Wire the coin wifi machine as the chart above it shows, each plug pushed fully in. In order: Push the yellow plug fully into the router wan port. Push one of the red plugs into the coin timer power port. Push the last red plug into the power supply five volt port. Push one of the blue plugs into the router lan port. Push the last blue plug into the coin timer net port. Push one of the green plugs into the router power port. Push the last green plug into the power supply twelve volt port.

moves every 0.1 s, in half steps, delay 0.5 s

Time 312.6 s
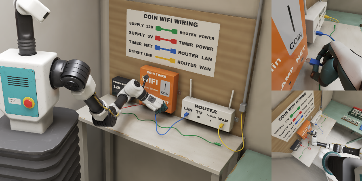C524 R542727684535584543582496442004t518532607i518559609m507544565r490542558l478541553e469695606

R503496506
R503494506
R502496505
R503496504
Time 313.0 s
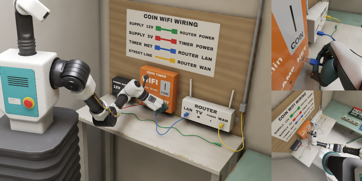C524 R542727685533584543583496444004t518532607i518559609m507544565r490542558l478541553e469695606

R503496504
R502496505
hold
Rt499503498
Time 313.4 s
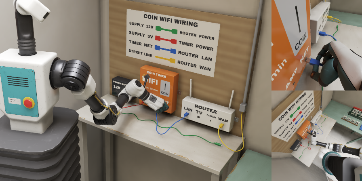C524 R543727687533584543583496444004t518532607i518559609m507544565r490542557l478541553e470694608

Ri501493497r500501500l501501499
Rt499504498i501492496m500500499r500501499
Rt500505497l500501499
Rt500506497i502491495m500501498
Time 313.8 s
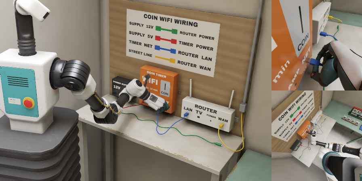C524 R544727687533584543583496444004t518532606i518559609m507544565r490542557l478541553e470693609

Rt500509496i502488494m500500499
Rt501517490i504481487m500500501r500500501l501499501
R497496501t503526482i506474479
Rt504527481i507473478m500501500r500500499l501500500
Rt503528481m500500499l500501499
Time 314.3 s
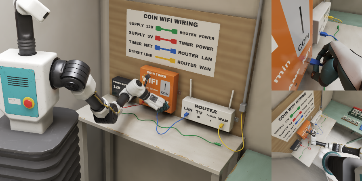C524 R544727687534584543583496444004t518532607i518559609m507545564r490543557l478542552e470693609

R498496504i506472477m500500499
R499494506i507472477
R500494509
R501494512
